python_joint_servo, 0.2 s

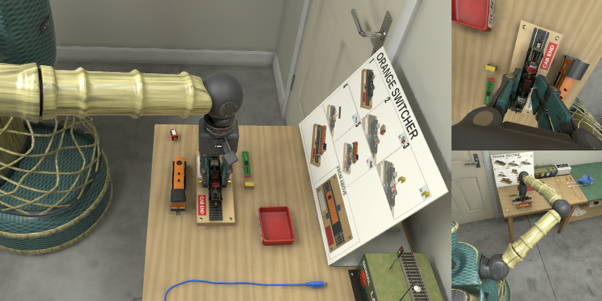R joints 129 51 44 94 114 75 -73, 780 -402 883, 0 1 -100, -97 -22 0, 30. Torso joints 475. Camera 870 -1079 1715, -7 67 -74, 98 18 7
arm.servo_j([2.252, 0.885, 0.762, 1.634, 1.983, 1.315, -1.273])
arm.gripper.move(0.030)
torso.move(0.475)

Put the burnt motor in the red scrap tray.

arm.servo_j([2.246, 0.887, 0.768, 1.633, 1.980, 1.316, -1.271])
